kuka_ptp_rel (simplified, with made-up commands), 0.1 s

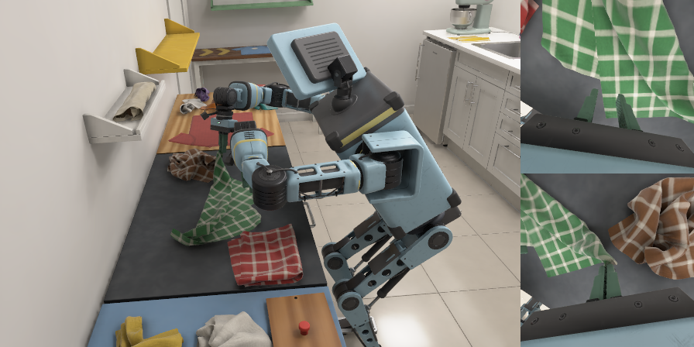R joints 121 51 -75 100 96 -88 8, 556 -232 913, 12 26 -96, 66 -74 -12, 2. L joints 121 14 -81 100 -91 99 -63, 464 3 870, 0 0 -100, 53 -85 0, 34. Torso joints 305. Base. Camera 478 1302 1600, -4 -88 -46, -100 6 -4

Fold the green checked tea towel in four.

R: GRIP(0.0)
L: PTP_REL {A1 -0.28, A2 -2.55, A3 -0.62, A4 -0.31, A5 -0.62, A6 -0.26, A7 4.40}
